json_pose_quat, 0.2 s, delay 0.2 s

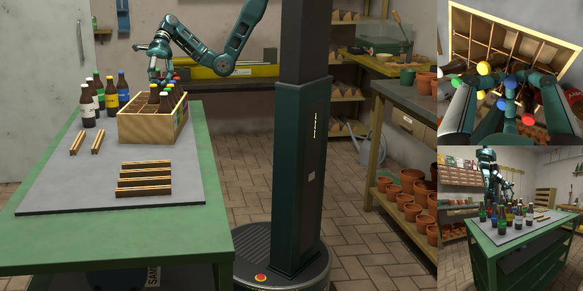R 312 349 1044, -13 28 -95, 41 -86 -31, 21, tips 0 -18 151, 17 10 151, -16 9 151. Base. Camera -983 1427 1422, 63 -69 -36, -74 -67 -1
{"arm": {"position": [0.312, 0.349, 1.044], "rotation": [0.153, -0.964, -0.216, 0.031], "gripper": 0.021, "thumb": [0.000, -0.018, 0.151], "index": [0.017, 0.010, 0.151], "middle": [-0.016, 0.009, 0.151]}, "base": [0.000, 0.000, 0.000]}

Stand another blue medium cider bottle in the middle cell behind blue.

{"arm": {"rotation": [0.152, -0.964, -0.216, 0.032], "gripper": 0.028, "thumb": [0.000, -0.022, 0.151], "index": [0.020, 0.012, 0.152], "middle": [-0.019, 0.011, 0.152]}}
